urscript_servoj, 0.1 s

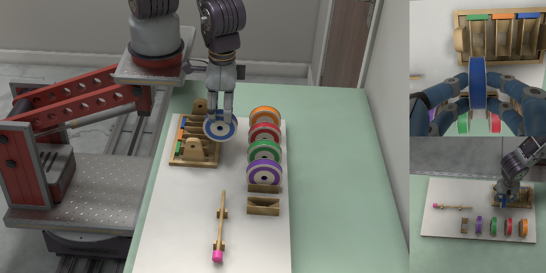R joints 60 20 120 0 40 -149, 512 -392 158, 0 0 -100, 1 100 0, 17, tips 18 -16 146, 18 16 146, -18 16 146, -18 -16 146. Torso joints 404. Base. Camera 572 -1351 862, -8 78 -63, 100 10 -1
servoj([1.0412, 0.3410, 2.0952, -0.0061, 0.7054, -2.5971])
rq_move(222)
set_thumb([0.018, -0.016, 0.146])
set_index([0.018, 0.016, 0.146])
set_middle([-0.018, 0.016, 0.146])
set_ring([-0.018, -0.016, 0.146])
set_torso([0.404])
set_base([0.000, 0.000, 0.0000])

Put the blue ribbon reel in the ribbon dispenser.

servoj([1.0087, 0.2543, 2.2386, -0.0037, 0.6553, -2.5671])
rq_move(252)
set_thumb([0.018, -0.006, 0.142])
set_index([0.018, 0.001, 0.140])
set_middle([-0.018, 0.001, 0.140])
set_ring([-0.018, -0.002, 0.140])
set_base([0.000, 0.000, 0.0001])
